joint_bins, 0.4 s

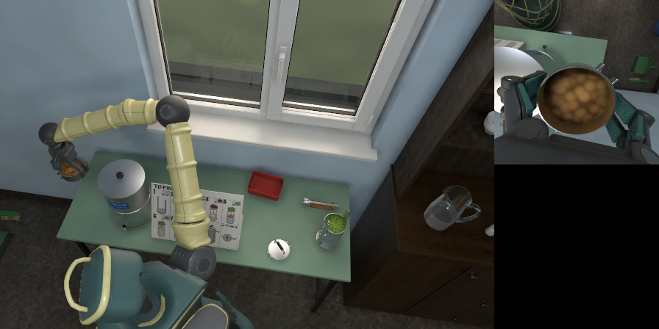R joints 142 34 37 100 129 70 -69, 743 -234 389, 1 -1 -100, 95 31 0, 102. Torso joints 647. Base. Camera -329 89 1735, 31 -48 -82, -81 -59 4

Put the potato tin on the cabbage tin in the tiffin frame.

128 128 128 128 128 128 128 211 128 128 128 125
